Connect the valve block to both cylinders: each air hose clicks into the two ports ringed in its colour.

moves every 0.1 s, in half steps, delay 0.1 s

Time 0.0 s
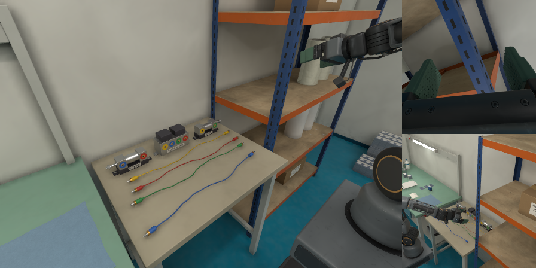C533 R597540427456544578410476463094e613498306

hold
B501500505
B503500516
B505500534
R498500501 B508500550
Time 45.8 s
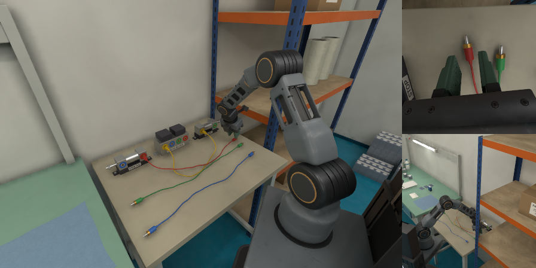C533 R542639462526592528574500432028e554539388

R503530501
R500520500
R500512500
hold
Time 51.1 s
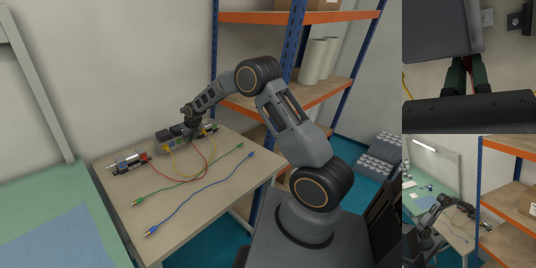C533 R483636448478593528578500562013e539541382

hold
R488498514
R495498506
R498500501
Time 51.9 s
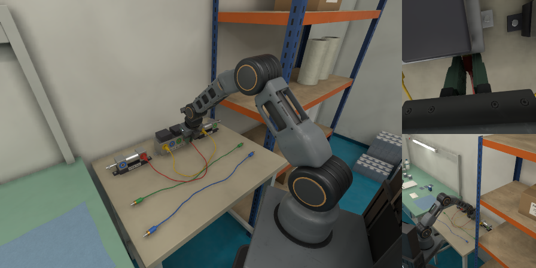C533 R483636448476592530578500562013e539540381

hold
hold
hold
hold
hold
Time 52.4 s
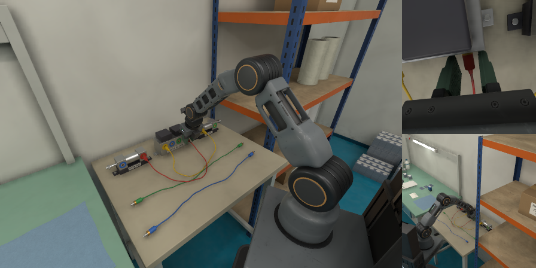C533 R484636448476592530578500563028e540540381

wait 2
R505480496500514500500
R512460492500528500500
R522454491500536500500
R534464494499538498500
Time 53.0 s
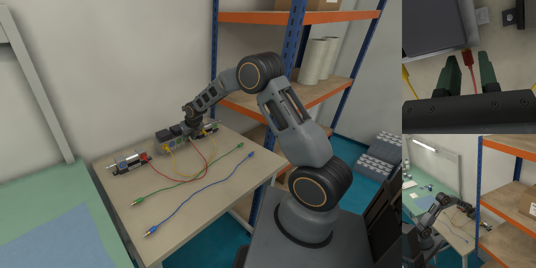C533 R485632447478592532584500555028e541537378

R546474499499538498500
R554482500499540498500
R559490503500540500500
R562496504500540500500
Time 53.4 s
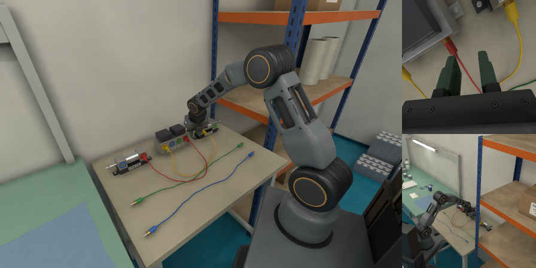C533 R493626446488592536595500530028e544533375

R566498503500540500500
R566498503499540498500
R563500501499540498500
R563504501500538500500
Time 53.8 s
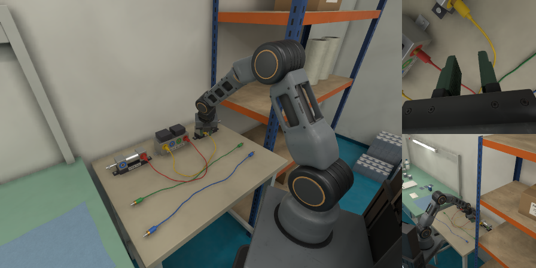C533 R507626447499593538600501502028e549530373

R563506501500538500500
R564508503499540498500
R561510502499540498500
R561514502500538500500
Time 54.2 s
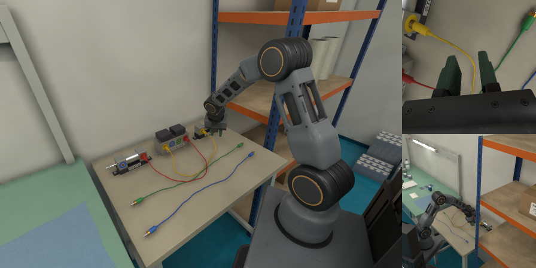C533 R520627447509593536596500474028e552529373

R561514500500538500500
R561518500500540500500
R561518500500540500500
R561518500500540500500
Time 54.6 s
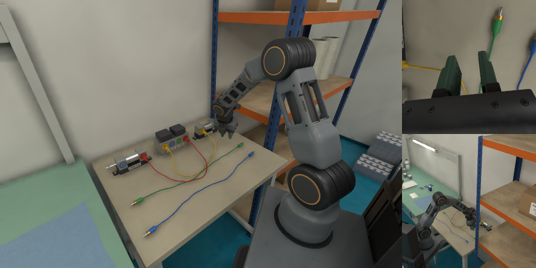C533 R533630448519593532585501448028e555529375

R556516499499536498500
R548514500499530498500
R530510501500518500500
hold
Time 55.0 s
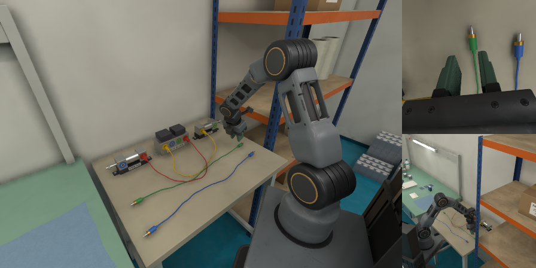C533 R544633448526593526569500428028e557530378

R500500500
hold
R500502500
R503514503
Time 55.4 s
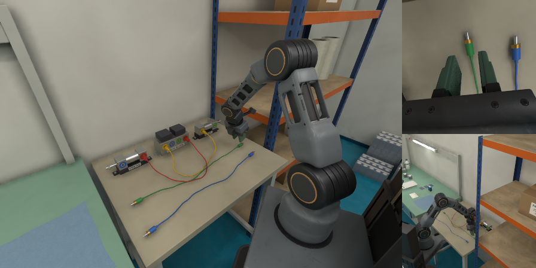C533 R546634448527593525567501426028e558530379

R506528505499500498500
R506540506
R506542506
R503536503
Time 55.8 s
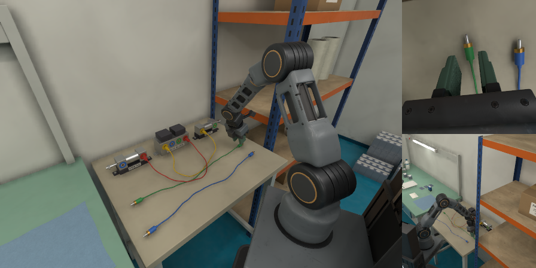C533 R547639449528593525567500426028e557533382

R501528502
R500520500
R500512500
hold
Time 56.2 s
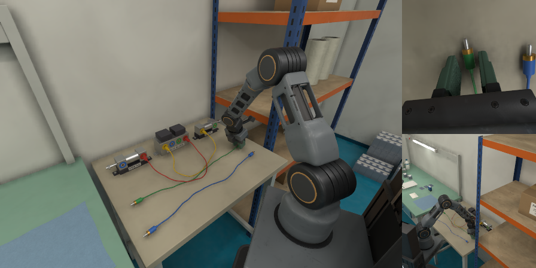C533 R547645450528593525567500426028e556536385

R500502500
R500502500500500500472
hold
hold
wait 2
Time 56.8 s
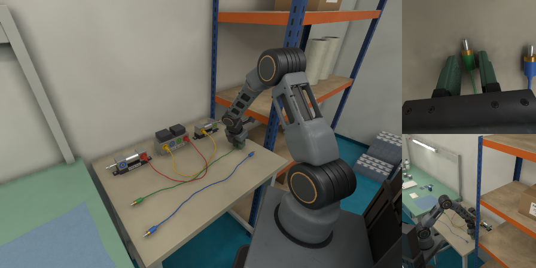C533 R547646450527593525567500425028e555536386

hold
hold
hold
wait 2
R500486500499494498500
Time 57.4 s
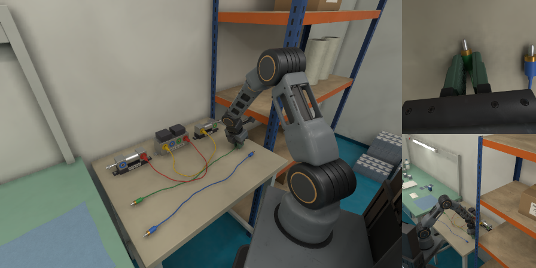C533 R547646450527593525567500426013e555536386

R500470500499486498500
R498460501500476500500
R499460503498468501500
R497462503498464501500
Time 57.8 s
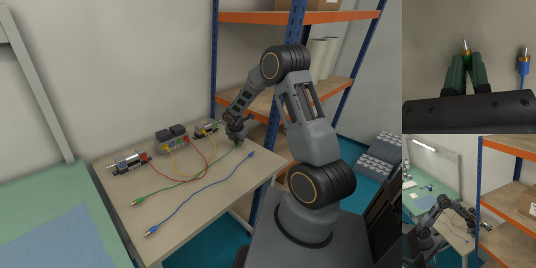C533 R547641450526593527574500432013e557533383

R497464503500462500500
R494468506500462500500
R491472511498464501500
R486476517499464503500
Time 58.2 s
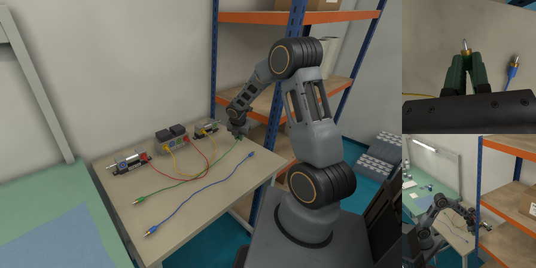C533 R546633450518593533589499454013e560529377

R483480520501462502500
R479484525500462500500
R475488527500462500500
R473494529500462500500
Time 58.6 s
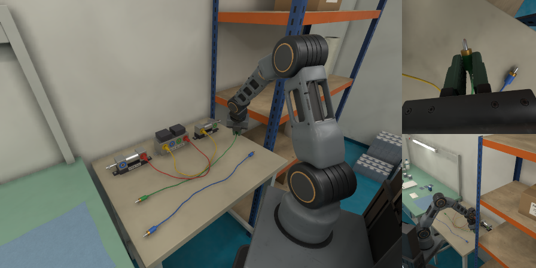C533 R543629454508593536598500479013e561528376

R475496529501462502500
R475500529498462501500
R475502529498462501500
R475506529500464500500
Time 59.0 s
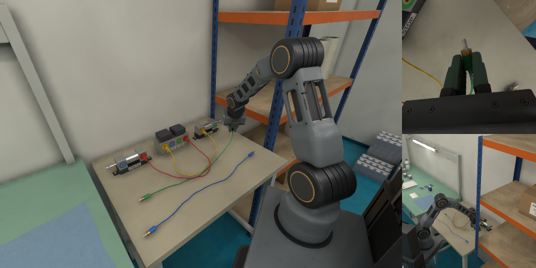C533 R538628460498593537600500506013e561530379

R475508529501464502500
R475512527501462502500
R476514524501460502500
R477518522500462500500
